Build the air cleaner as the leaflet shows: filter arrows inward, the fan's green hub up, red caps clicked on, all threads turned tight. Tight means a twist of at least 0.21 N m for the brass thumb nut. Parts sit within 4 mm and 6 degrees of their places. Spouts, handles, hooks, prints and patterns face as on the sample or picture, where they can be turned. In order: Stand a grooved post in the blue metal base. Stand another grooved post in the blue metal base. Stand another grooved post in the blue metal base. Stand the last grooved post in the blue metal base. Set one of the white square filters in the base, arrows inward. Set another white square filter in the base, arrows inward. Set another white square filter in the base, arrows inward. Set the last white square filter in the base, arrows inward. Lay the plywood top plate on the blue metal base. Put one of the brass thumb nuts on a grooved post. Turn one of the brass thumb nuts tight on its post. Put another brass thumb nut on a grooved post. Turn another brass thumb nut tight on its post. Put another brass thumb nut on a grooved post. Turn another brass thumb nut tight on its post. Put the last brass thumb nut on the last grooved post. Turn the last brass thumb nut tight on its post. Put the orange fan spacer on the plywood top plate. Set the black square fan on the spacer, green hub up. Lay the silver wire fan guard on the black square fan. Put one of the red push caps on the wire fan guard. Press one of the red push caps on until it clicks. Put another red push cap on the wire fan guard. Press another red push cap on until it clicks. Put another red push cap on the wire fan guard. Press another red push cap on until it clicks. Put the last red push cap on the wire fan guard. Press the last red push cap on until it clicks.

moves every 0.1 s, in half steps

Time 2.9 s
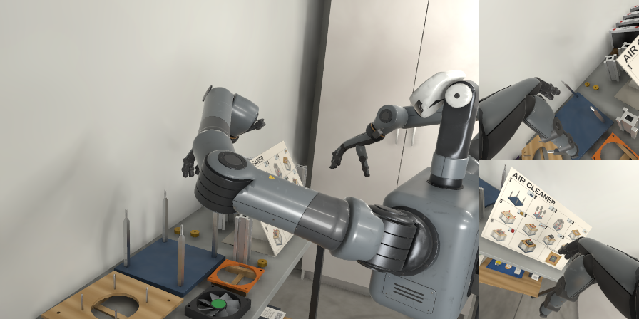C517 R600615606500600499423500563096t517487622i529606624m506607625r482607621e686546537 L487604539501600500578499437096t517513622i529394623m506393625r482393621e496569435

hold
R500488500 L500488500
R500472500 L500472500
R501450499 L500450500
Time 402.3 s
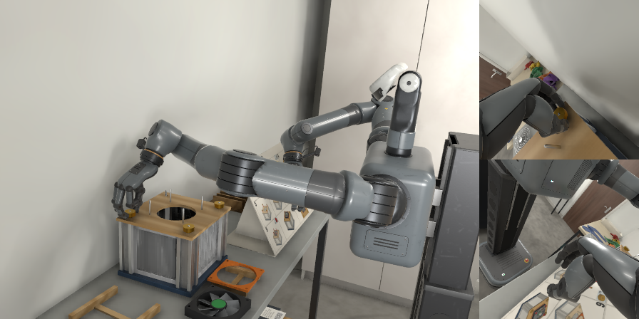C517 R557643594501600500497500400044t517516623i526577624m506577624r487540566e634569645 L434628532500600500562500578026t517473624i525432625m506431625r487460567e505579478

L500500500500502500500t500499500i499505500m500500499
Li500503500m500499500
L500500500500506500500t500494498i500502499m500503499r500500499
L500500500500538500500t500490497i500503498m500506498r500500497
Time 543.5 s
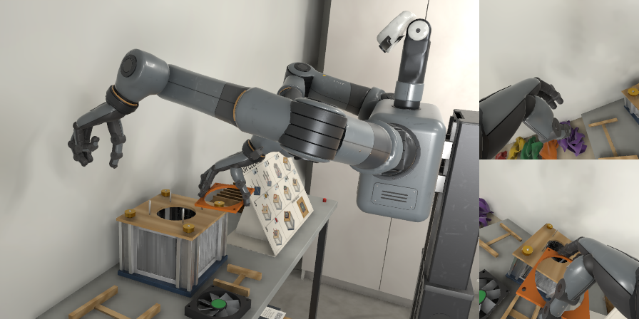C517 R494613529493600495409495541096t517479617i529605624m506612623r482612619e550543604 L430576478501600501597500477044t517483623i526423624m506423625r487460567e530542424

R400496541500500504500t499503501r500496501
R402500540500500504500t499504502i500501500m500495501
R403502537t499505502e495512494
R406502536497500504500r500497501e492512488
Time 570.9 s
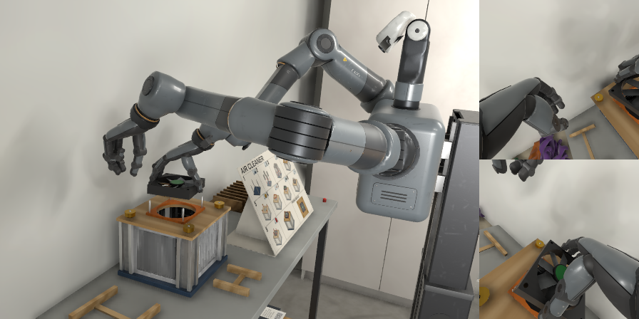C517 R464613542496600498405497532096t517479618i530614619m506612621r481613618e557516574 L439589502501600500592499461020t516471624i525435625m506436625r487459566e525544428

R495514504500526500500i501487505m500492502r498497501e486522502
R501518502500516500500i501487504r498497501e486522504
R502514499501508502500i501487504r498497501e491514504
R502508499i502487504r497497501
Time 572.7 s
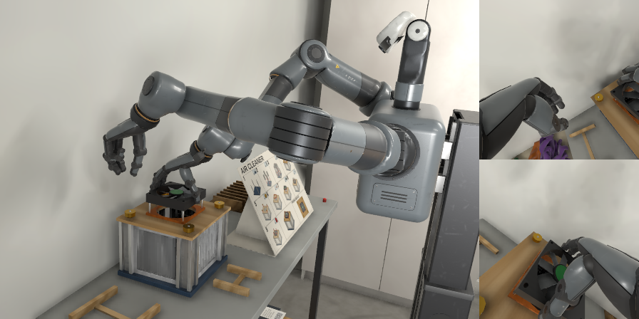C517 R464620542496600502409496542096t517479618i530613619m506612622r481613618e552525576 L439589502501600500592499461020t516471624i525435625m506436625r487459566e525544428

R500510500i502488504r497497501
R500522500i502488504r497497501e490518511
R500526500i502488504m500491502r496497500e486528522
R501526502i503488504r496498500e487530524
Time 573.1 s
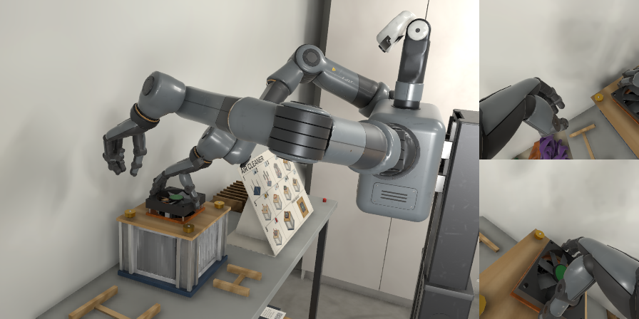C517 R464625542496600502409496542096t517479618i530613619m506612622r481613618e550528578 L439589502501600500592499461020t516471624i525435625m506436625r487459566e525543428

R502522499i503488504r496498500e489528519
R502516499i503488504r496500500e493520514
R502508499i503488504r496500500
Ri503488504r496499500
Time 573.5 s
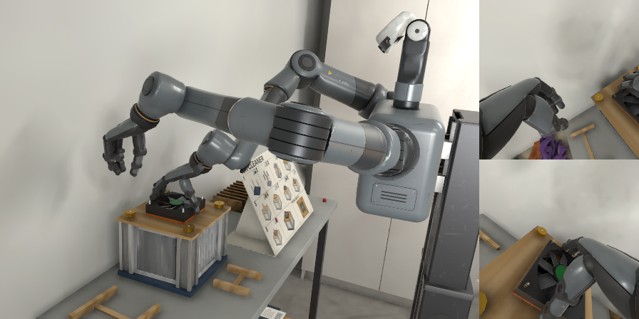C517 R464628542496600502409496542096t516479618i530613619m506612622r481614617e548533581 L439589502501600500592499461020t516471624i525435625m506436625r487459566e525544428

Ri503488504r496499500
Rt501519506i503488504r496499500
Ri503488504r496499500
Ri503488504r496499500
R500500500t500509503i502494502m500496501r498500500
Rt499500500i500500501m500500501
Rt500499499i500501499m500501499r500501500
Rt500498499i500501499m500501499r500502499
Rt500497499i500501499m500502498r500502498
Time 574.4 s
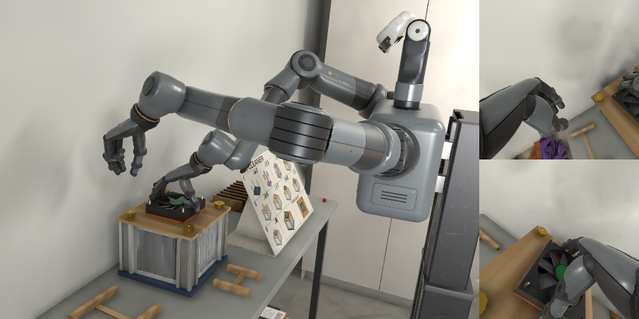C517 R464628542496600502409496542096t516477617i530616618m506614621r481615616e548533581 L439589502501600500592499461020t516471624i525435625m506436625r487459566e525544428

Rt500497499i500502498m500503498r500503497
Rt500493497i501506495m500508494r499506496
R501500502t500494497i501505496m500507495
Rt500496498i500503498
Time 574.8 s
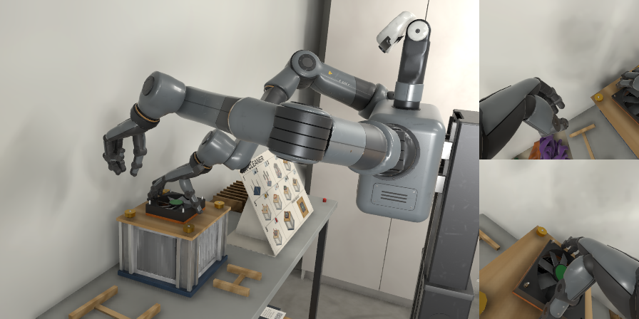C517 R464628542496600502409496542096t516470614i531621614m506621616r481621612e548533581 L439589502501600500592499461020t516471624i525435625m506436625r487459566e525544428

Rr500502499
Rt501501501
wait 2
Lt500501500i500498501m500500499
Rt500499499 Lt500510502i501488503m500507494
Lt500524502i502475503m500518477
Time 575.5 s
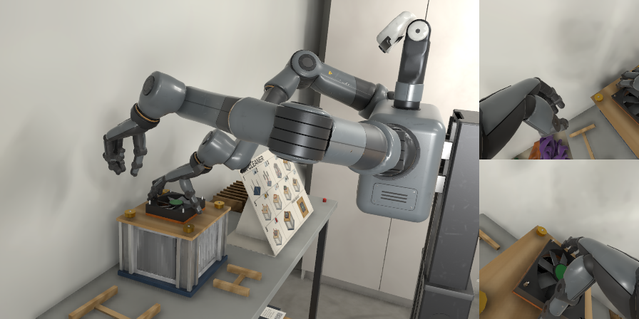C517 R464628542496600502409496542096t517472615i531621614m506622615r480622612e548533581 L439589502501600500592499461022t516473624i525432626m506437623r487459566e525544428

Rt500499499 Lt500535499i503469499m500520462
Lt501533496i503472496m500512464
Lm500504475
Rt500501500 Lm500501489
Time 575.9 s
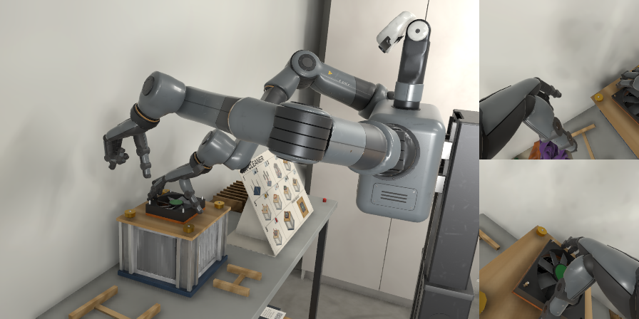C517 R464628542496600502409496542096t517470613i531621614m506622615r480622612e548533581 L439589502501600500592499461062t517507624i528402626m506456585r487459566e525544428

Lt500503499m500501494
Lm500500496
Rt499500500 Lm500499497
Rt499499500
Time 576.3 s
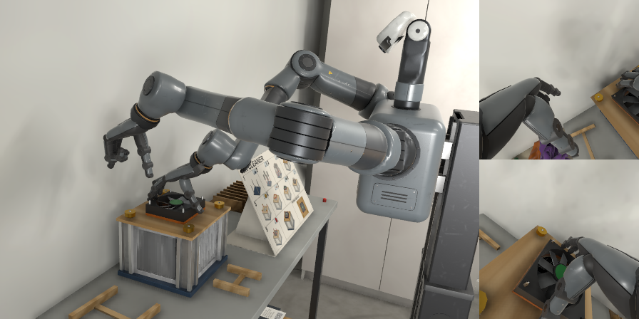C517 R464628542496600502409496542096t516470613i531621614m506622615r480622612e548533581 L439589502501600500592499461070t517513622i529397624m506456575r487459566e525544428

hold
Rt500498499
Rt501501501
R502488499t501502501 L506506495500504500500t500488502i500505501
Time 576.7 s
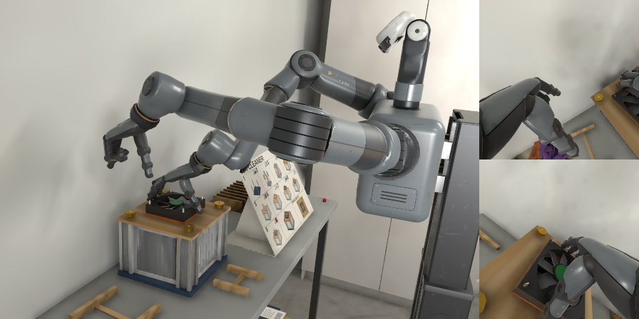C517 R464628542496600502409496542096t516469613i531621614m506622615r480622612e548533581 L439589502501600500592499461070t517512622i529397625m506456575r487459566e525544428

R502468499 L514522487500510500500t500483502i499510501
R507448510t500501501 L523540474500518500500t500483501i499510500
R518436529 L535558461500526500500t499488500i499508499
R529432548499500498500e538440546 L542568453500532500500t499489500i499507499
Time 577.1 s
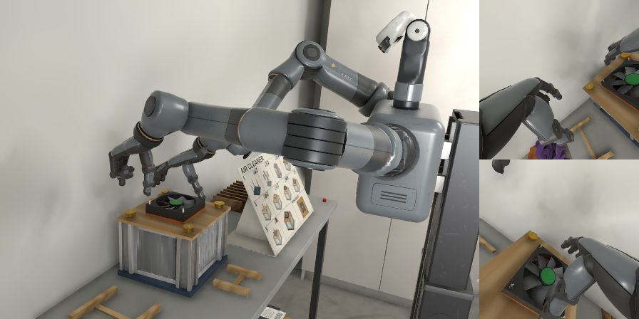C517 R466616546496600502409496542096t517473616i531621614m506622615r480622612e552526585 L445599495501600500585499447044t517493624i528410625m506456575r487459566e531545423

R542434564e548436555 L546574452500534500500t500487500i499510500
R546436573499500498500e556442562 L546578452500536500500t500492500i499511500
R547436575499500498500e561450564 L545578450500536500500t500492500i499511500
R545436576498500496500e565454562 L545578450500536500500t500499500i499510500
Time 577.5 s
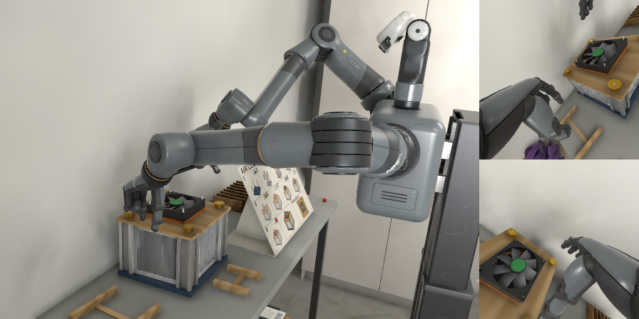C517 R475604560497600501409497542096t517474616i531621614m506622615r480622612e563514598 L454614486501600500570499428029t517483624i526421625m506456575r487459566e539545416

R545436576e569460560 L544578448500536500500i499505500
R547438575e574468558 L546580447500536500500t500499500i499504500
R547438575501500497500e577476554 L545578450500536500500t500497500
R545436576500500496500e578482552 L545578450500536500500i499506499
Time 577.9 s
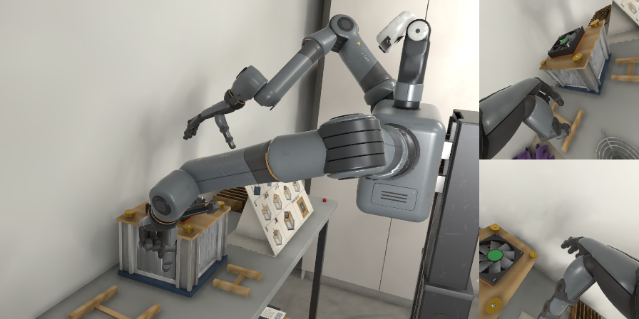C517 R486588578498600501409498542096t517474616i531621614m506622615r480622612e580506611 L465633473501600500545500411023t517481624i526428625m506456575r487459566e543545414

R545436576e579488549 L545578450500536500500t500499500i500501500
R543440572e575496546 L545578450499538498500t500499500
R541444567499502498500e571502542 L547578449499538498500
R534452557498502496500e557510535 L544576453500536500500
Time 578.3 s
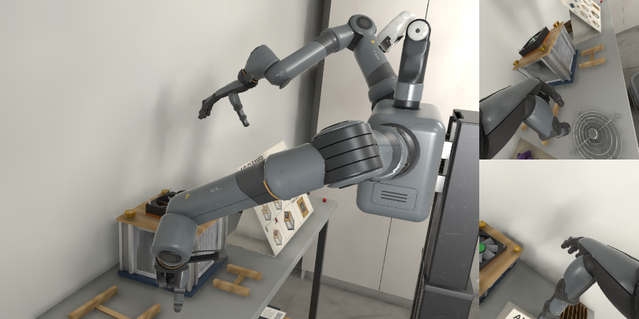C517 R494577591499600500409499542096t517474616i531621614m506622615r480622612e597505622 L474648464501600501523500403021t517480624i526429625m506456575r487459566e542548414

R526466541e538518533 L538572455500532500500
R514480524e518518525 L528560467498524501500
R503492512 L514548482498512501500
L505532496500504500500
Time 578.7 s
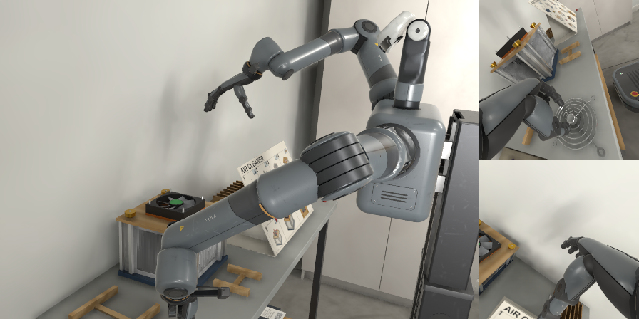C517 R498572598500600499409501542096t517473616i531621614m506622615r480622612e602508627 L480662456501600500505500400021t517480624i526429625m506456575r487459566e539553415

hold
hold
L500498500
R502500499
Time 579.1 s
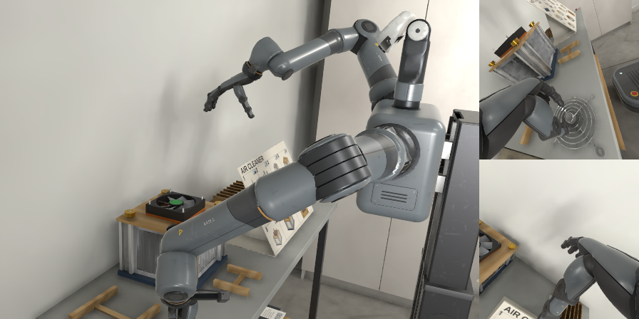C517 R498572597500600499409501542096t517473616i531621614m506622615r480622612e602508627 L480663456501600500505500400021t517480624i526429625m506456575r487459566e538554415

L500508500
L499524498
L499534498
L500534500
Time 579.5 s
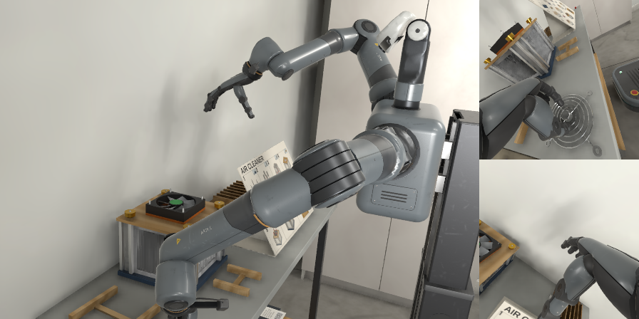C517 R498572597500600499409501542096t517473616i531621614m506622615r480622612e602508627 L480668456501600500505500400021t517480624i526429625m506456575r487459566e536557416

L500524500
hold
Li500499500
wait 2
Lt500494500i500506500
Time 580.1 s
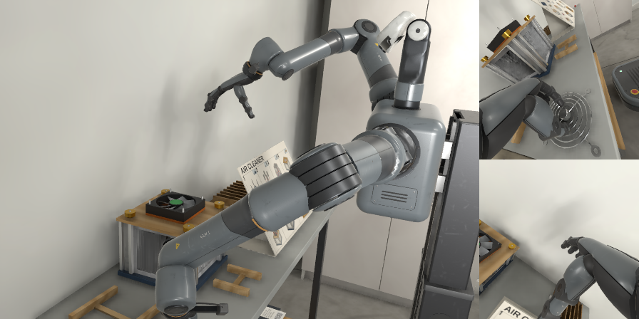C517 R498572597500600499409501542096t517473616i531621614m506622615r480622612e602508627 L480670456501600500505500400021t517480624i526428625m506456575r487459566e535558416

hold
hold
Lt500494500i499506500
Li499506500
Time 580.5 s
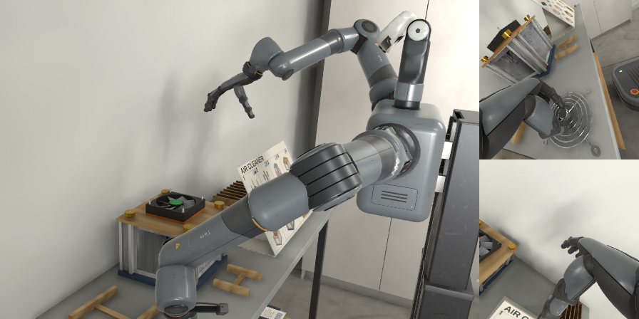C517 R498572597500600499409501542096t517473616i531621614m506622615r480622612e602508627 L480670456501600500505500400014t517476624i525434625m506456575r487459566e535558416

Lt500494500i499506500
Lt500494499i500502499
Lt500496499
Lt501492498i499510497m500500499
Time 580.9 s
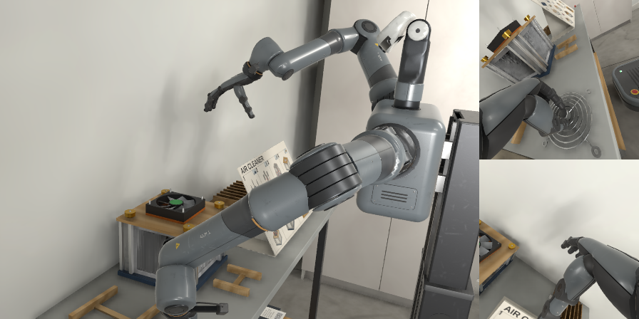C517 R498572597500600499409501542096t517473616i531621614m506622615r480622612e602508627 L480670456501600500505500400008t517471624i525437625m506456575r487459566e535558416

Lt502486496i499517495m500500497r500500497
Lt502481494i498523492
Lt502481494m500500497
Lm500500497r500500497
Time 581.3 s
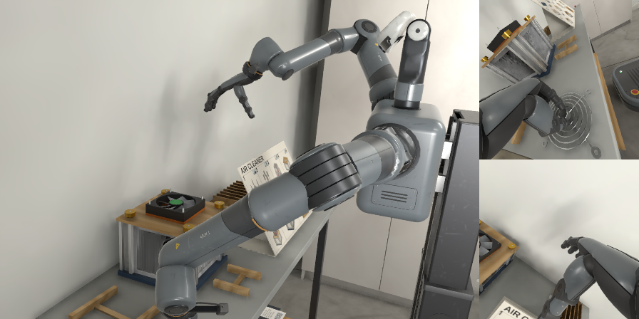C517 R498572598500600499409501542096t517473615i531621614m506622615r480622612e602508627 L480670457501600500505500400006t516470623i525440625m506456572r487459563e535558416

Lt503480494m500500497
Lm500500497r500500497
hold
Lm500500497r500500497
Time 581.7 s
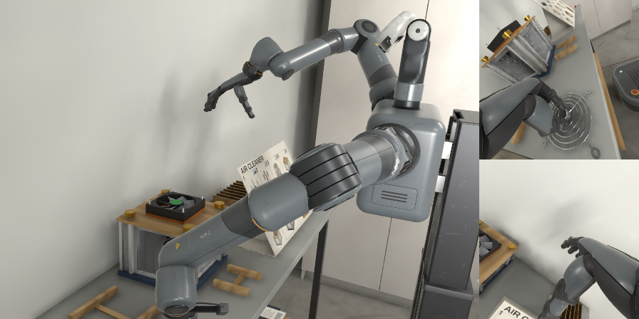C517 R498572597500600499409501542096t517473615i531621614m506622615r480622612e602508627 L480670457501600501505501400006t515470624i525440625m506456568r487459560e535558416

L500492500
L500474500
L498450510t505480494m500500497r500499498
L497428526t506483495i498516493
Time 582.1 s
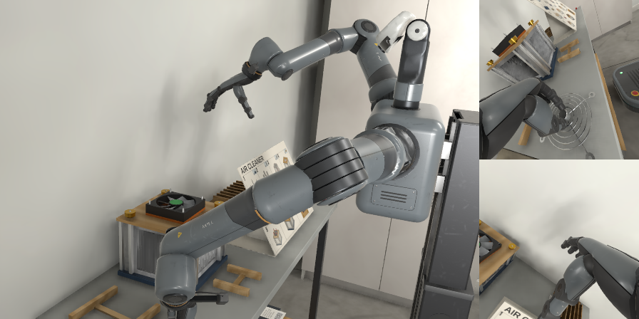C517 R498572597501600499409501542096t517473615i531621614m506622615r480622612e602508627 L480663458501600500505500400006t514470623i525440625m506456565r487459557e537555415

L494414538t506489497i499511496m500499498
L492408544t506490497i499510496m500499499r500499499
L492406544t505488497i499512496
L491406542t504485496i499514495
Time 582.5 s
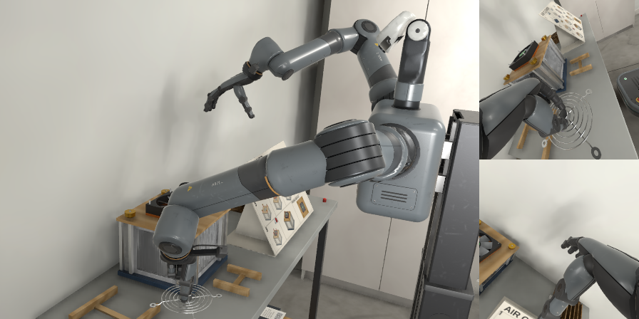C517 R498572597500600499409501542096t517473615i531621614m506622615r480622612e602508627 L478643467501600500505500400007t516471623i525440625m506455563r486458556e542548413

L491406542t503483495i498516494
L492406544t503481495i498518493
L492406544t504480494i498520492
L492406544
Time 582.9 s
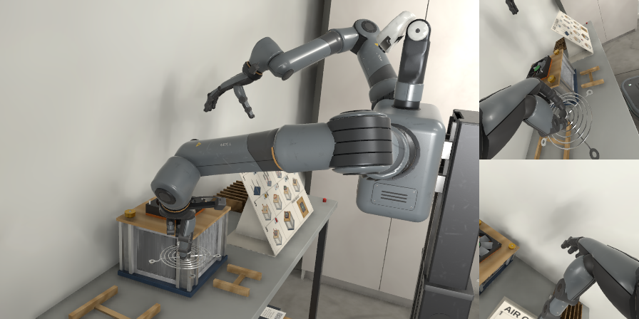C517 R498572597500600499409501542096t517473615i531621614m506622615r480622612e602508627 L476622477501600500505500400006t516470623i525440625m506455563r486458556e546543413

L490416553
L486432569
L485456585e459502522
L481480595
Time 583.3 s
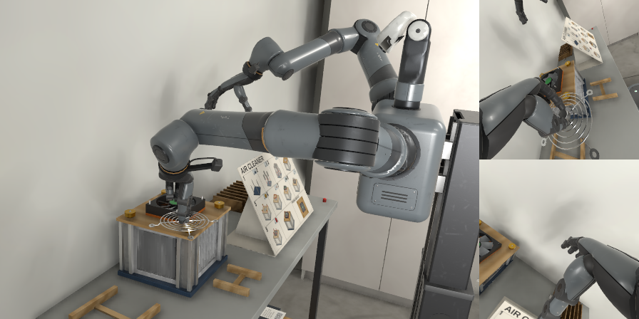C517 R498572597500600500409501542096t517473615i531621614m506622615r480622612e602508627 L473609492501600500505500400006t516470623i525440625m506455563r486458556e541543416

L477494602500498500500
L480502602500498500500
L480500602
L482500602
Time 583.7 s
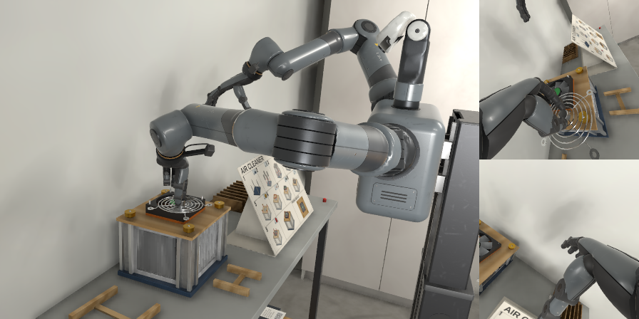C517 R498572597500600500409501542096t517473615i531621614m506622615r480622612e602508627 L468609515502600499506499400006t516470623i525440625m506455563r486458556e527546425

L482500602
L480500602e445510566
L482502597e452506567
L483502590501498502500
